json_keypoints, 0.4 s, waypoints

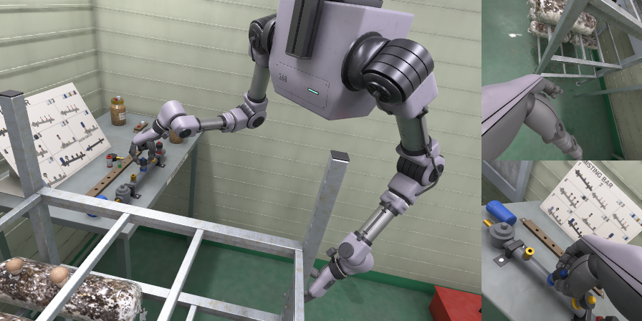R 380 -408 960, 0 0 -100, 87 -50 0, 19, tips 11 31 124, 22 64 125, 5 66 125, -12 41 57, -27 39 52. L 50 137 759, 29 -85 -44, -56 -53 64, 96, tips 15 12 123, 26 -105 124, 5 -106 125, -16 -106 122, -40 -102 103. Base. Camera 635 585 1546, -50 -72 -48, -85 51 13
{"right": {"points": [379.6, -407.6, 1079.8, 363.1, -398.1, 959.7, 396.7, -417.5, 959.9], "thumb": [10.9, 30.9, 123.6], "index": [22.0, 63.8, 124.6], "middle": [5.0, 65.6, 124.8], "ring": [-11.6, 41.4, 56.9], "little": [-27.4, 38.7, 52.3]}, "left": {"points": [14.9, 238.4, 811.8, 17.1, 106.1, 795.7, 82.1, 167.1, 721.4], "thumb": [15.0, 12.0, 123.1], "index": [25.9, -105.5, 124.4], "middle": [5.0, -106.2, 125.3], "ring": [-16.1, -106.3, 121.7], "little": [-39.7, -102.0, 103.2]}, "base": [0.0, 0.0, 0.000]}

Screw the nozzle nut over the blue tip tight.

{"right": {"points": [379.5, -408.2, 1079.9, 368.6, -401.7, 959.9, 391.2, -414.2, 959.9], "thumb": [11.0, 30.6, 123.7], "index": [22.0, 64.9, 124.7], "middle": [5.0, 64.4, 124.6], "ring": [-11.6, 42.4, 55.8], "little": [-27.2, 38.9, 51.5]}, "left": {"points": [14.8, 237.7, 811.6, 16.9, 105.4, 795.6, 82.0, 166.2, 721.3], "index": [25.9, -105.4, 124.4]}, "base": [0.0, -0.1, 0.000]}
